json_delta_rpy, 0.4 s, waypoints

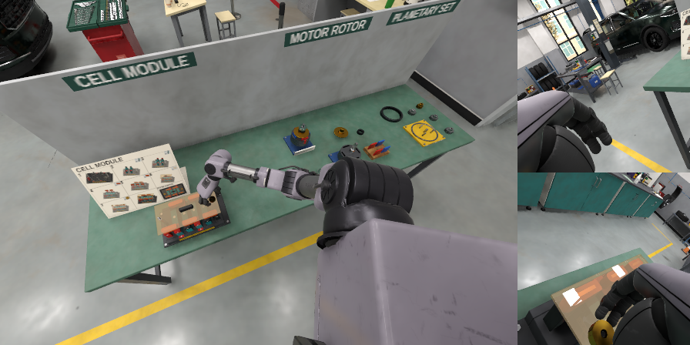R 452 -381 949, 0 -1 -100, 55 83 -1, 38, tips 15 20 124, 23 73 125, 5 73 125, -11 40 66, -27 38 59. L 229 275 1057, 30 -14 -94, -95 -10 -29, 42, tips 15 -18 124, 23 -75 125, 5 -75 125, -13 -76 122, -34 -76 109. Base. Camera 173 -67 1787, 10 -51 -86, -98 -19 0

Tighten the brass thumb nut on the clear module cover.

{"right": {"position": {"x": 1.9, "y": 1.1, "z": 2.2}, "rotation": {"roll": 0.5, "pitch": -0.6, "yaw": 23.9}, "grip": 0.22, "thumb": {"thumb_x": 0.0, "thumb_y": 8.0, "thumb_z": 0.0}, "index": {"index_x": -0.5, "index_y": -9.6, "index_z": 0.1}, "middle": {"middle_x": 0.0, "middle_y": -10.2, "middle_z": 0.1}, "ring": {"ring_x": -0.2, "ring_y": -0.2, "ring_z": -0.2}, "little": {"little_x": -0.3, "little_y": -0.1, "little_z": 0.1}}, "left": {"position": {"x": 0.2, "y": 0.6, "z": 0.1}, "grip": 0.44, "thumb": {"thumb_x": 0.1, "thumb_y": 0.2, "thumb_z": 0.0}, "index": {"index_x": -0.2, "index_y": 0.3, "index_z": 0.0}, "middle": {"middle_x": 0.0, "middle_y": 0.7, "middle_z": -0.4}, "ring": {"ring_x": -0.1, "ring_y": 0.1, "ring_z": 0.0}, "little": {"little_x": -0.2, "little_y": 0.2, "little_z": 0.0}}, "base": {"forward": 0.1, "left": 0.0, "turn_left": 0.0}}
